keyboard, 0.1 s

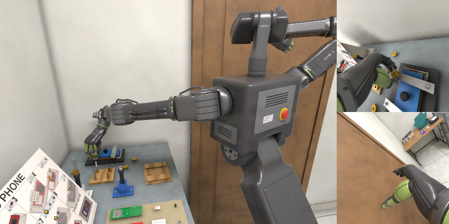R 548 -8 1075, 7 15 99, 97 20 -10, 96, tips 15 -12 123, 21 106 124, 4 106 125, -13 107 122, -28 104 102. L -393 516 902, 1 100 -1, 60 1 80, 23, tips 15 -27 125, 24 -65 125, 6 -65 126, -10 -40 66, -22 -39 59. Base. Camera 578, -1 32 95, 100 2 0

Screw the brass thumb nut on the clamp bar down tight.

L> d1 x17
